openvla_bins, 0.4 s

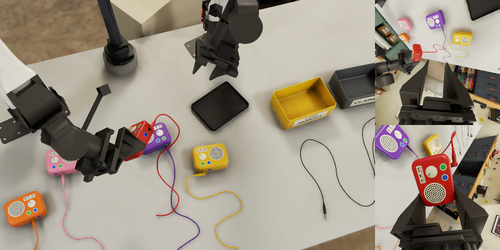R -123 52 928, 71 43 55, 69 -26 -68, 65. L 36 -118 930, -39 76 53, 92 32 22, 38. Camera 1041, 1 -46 -89

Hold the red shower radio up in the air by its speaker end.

158 114 130 97 129 86 186 112 135 118 128 136 138 129
